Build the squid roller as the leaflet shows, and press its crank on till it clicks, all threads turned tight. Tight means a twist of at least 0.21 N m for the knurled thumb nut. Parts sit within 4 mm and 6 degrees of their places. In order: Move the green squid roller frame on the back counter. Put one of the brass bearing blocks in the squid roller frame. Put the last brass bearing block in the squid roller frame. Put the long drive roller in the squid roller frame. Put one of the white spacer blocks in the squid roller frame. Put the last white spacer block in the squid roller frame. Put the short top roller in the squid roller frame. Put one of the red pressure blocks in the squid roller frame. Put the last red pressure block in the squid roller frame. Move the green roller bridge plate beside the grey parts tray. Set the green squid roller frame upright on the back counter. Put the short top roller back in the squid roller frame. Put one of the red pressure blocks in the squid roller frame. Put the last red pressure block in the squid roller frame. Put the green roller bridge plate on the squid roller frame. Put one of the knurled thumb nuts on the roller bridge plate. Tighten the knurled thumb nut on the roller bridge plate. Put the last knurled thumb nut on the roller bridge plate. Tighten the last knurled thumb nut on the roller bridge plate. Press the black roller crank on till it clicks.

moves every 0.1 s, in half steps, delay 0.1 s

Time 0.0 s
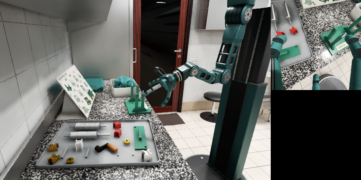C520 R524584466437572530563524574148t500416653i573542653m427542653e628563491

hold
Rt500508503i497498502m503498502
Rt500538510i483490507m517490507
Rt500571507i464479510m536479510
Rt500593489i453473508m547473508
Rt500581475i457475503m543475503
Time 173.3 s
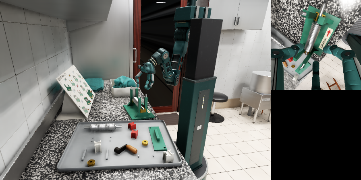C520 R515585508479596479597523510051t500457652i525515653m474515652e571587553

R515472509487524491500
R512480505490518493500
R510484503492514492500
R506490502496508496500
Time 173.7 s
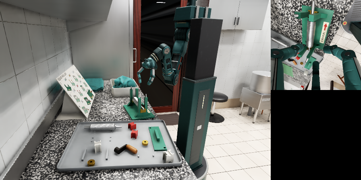C520 R519579510481595474598517491051t500457652i525515653m474515652e568585549

hold
hold
hold
B500500496
B500500484
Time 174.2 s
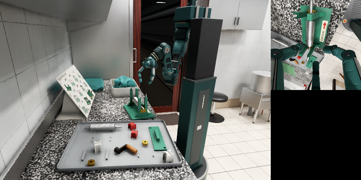C520 R519578510482595473598516489051t500457652i525515653m474515652e568584548

B500500467
R498500502 B500500451
B500500440
R500500504 B500500434
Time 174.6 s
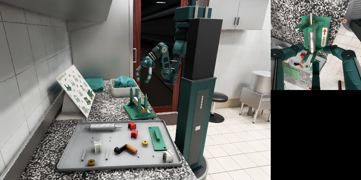C520 R514578519479595475596516478051t500457652i525515653m474515652e567584551

R500500502500502500500 B500500434
B500500438
B500500448
B500500461
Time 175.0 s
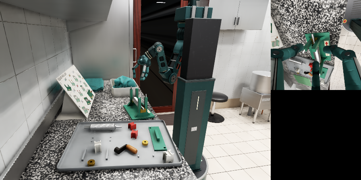C520 R508578537474595480590516459051t500457652i525515653m474515652e566584558

R502500498 B500500479
B499500493
R500500498500498500500 B495500501
B488500502
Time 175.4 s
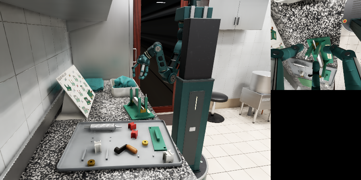C520 R508578542473595481587516454051t500457652i525515653m474515652e566584560

R500500498500500500500 B481500501
B474500500
B468500500
R502500496 B462500500
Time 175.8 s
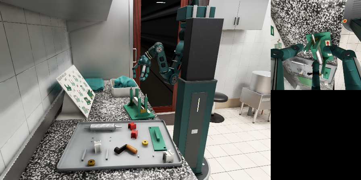C520 R509578533473594481588515455051t500457652i525515653m474515652e568584553

B457500500
B452500500
B446500500
B442500500
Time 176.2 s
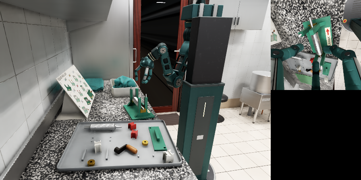C520 R512578513473594481588515455051t500457652i525515653m474515652e571584535

B438500500
B435500500
B432500500
B431500499
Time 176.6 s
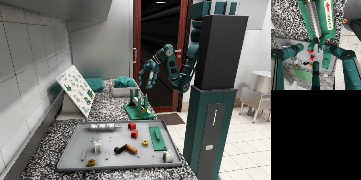C520 R517578486473594481588515455051t500457652i525515653m474515652e575584508

B428500499
B427500500
B427500500
B428500500
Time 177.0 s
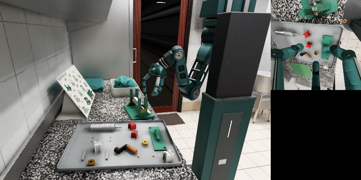C520 R521578459473594481588515455051t500457652i525515653m474515652e580584478

B428500500
B430500500
B432500500
B435500500
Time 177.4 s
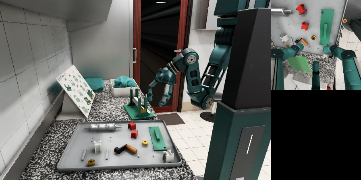C520 R527578425473595481588516455051t500457652i525515653m474515652e585584447

B438500500
B442500500
B447500500
B451500500
